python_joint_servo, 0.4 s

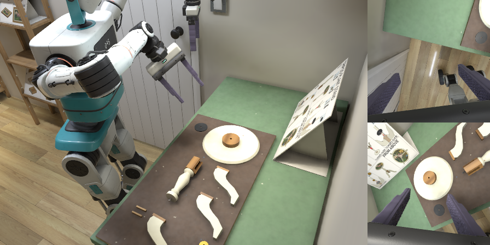R joints 115 35 -97 126 -101 82 -22, 456 -89 1082, 54 5 -84, -76 -41 -51, 80. L joints -30 135 35 102 127 -80 34, 432 297 1098, 0 0 -100, 0 -100 0, 128. Torso joints 384. Base. Camera 598 -972 1652, -15 77 -62, 99 14 -8
right.servo_j([2.015, 0.603, -1.689, 2.193, -1.769, 1.428, -0.385])
right.gripper.move(0.080)
left.servo_j([-0.517, 2.362, 0.617, 1.788, 2.218, -1.388, 0.598])
left.gripper.move(0.128)
torso.move(0.384)
base.move(0.000, 0.000, 0.000)

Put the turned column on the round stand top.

right.servo_j([2.000, 0.527, -1.744, 2.250, -1.926, 1.547, 0.019])
